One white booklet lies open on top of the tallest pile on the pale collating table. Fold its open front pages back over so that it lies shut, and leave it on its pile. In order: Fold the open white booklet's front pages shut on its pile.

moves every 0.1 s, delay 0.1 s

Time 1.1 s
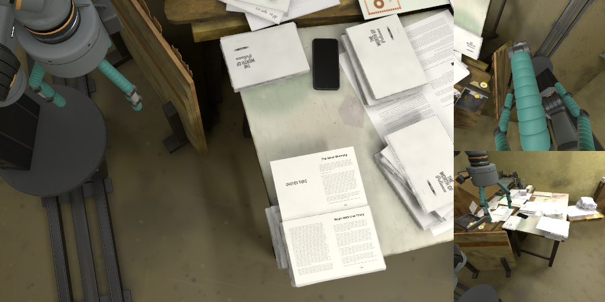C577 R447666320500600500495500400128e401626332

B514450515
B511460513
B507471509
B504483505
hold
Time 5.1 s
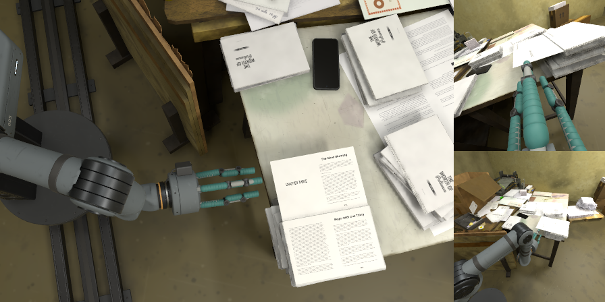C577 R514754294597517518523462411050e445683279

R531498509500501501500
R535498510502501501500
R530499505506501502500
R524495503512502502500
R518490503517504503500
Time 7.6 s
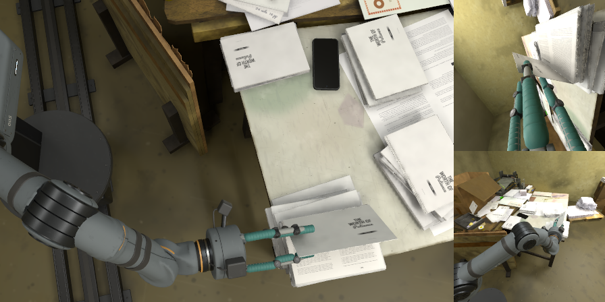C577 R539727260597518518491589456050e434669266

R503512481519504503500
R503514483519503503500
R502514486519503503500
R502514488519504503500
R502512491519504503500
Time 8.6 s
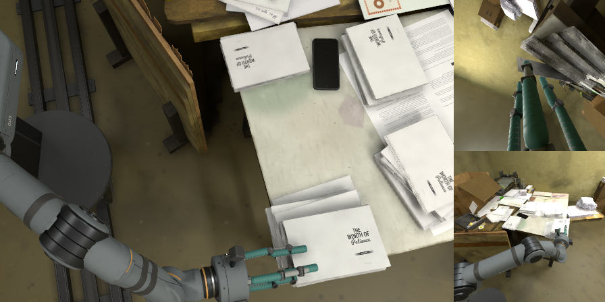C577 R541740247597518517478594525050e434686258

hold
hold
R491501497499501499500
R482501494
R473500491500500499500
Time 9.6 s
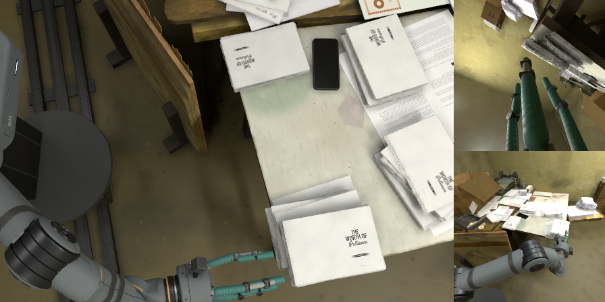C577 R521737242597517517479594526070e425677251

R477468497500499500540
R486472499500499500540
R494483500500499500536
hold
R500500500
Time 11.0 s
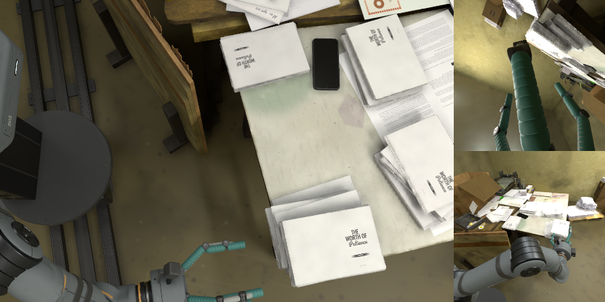C577 R512724240597517517479594526128e416663250

hold
hold
hold
hold
hold
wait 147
done
